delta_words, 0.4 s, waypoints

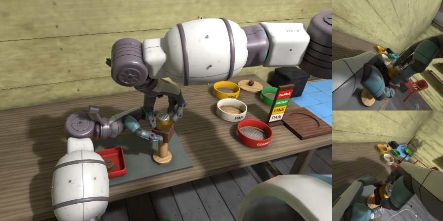R -4 434 572, -1 100 0, 79 1 61, 50, tips 21 22 153, 30 92 155, 6 93 154. L -8 484 573, 92 26 -30, -31 -1 -95, 52, tips 21 -21 153, 30 -92 155, 5 -93 154. Base. Camera 622, 1 58 82, 100 -1 0

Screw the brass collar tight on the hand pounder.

R right 1 up 1 cw 17 tipright 1 open 3t501498500i500502500m500501500 L right 0 tipaway 0 close 15t501468493i500522495m501512497 B500500500
